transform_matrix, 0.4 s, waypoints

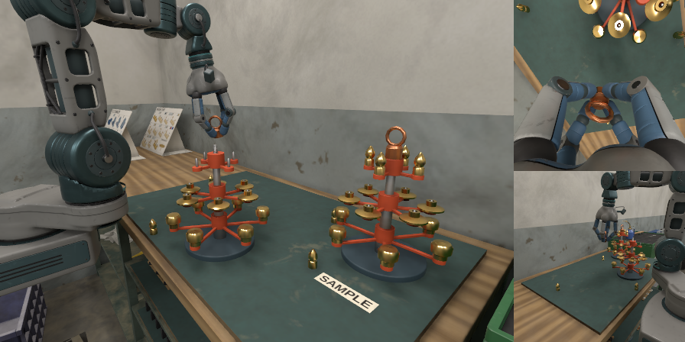R 476 -90 250, 16 -6 -98, -35 93 -12, 19, tips 0 -19 157, 19 0 156, 0 20 157, -20 0 157. Base. Camera 87 -739 339, 61 75 -26, 78 -63 -1
matrix: -0.921 -0.354 0.165 0.476 -0.367 0.928 -0.061 -0.090 -0.131 -0.116 -0.984 0.250; gripper: 0.019; thumb: 0.000 -0.019 0.157; index: 0.019 0.000 0.156; middle: 0.000 0.020 0.157; ring: -0.020 0.000 0.157
base: 0.000 0.000 0.000

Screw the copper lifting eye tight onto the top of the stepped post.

matrix: -0.935 -0.350 0.052 0.405 -0.352 0.936 -0.025 -0.191 -0.040 -0.041 -0.998 0.264; gripper: 0.005; thumb: 0.000 0.003 0.144; index: -0.013 0.000 0.136; middle: 0.000 -0.014 0.134; ring: 0.013 0.000 0.135
